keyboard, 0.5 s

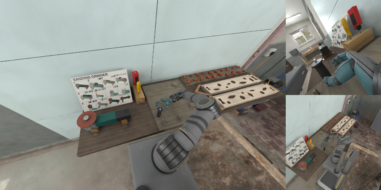R 137 611 389, -45 26 -85, -88 0 47, 44, tips 13 11 104, 18 67 105, 4 67 105. Base. Camera 676, 0 76 65, 100 0 0

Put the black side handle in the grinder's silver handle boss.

> a12 f6 s23
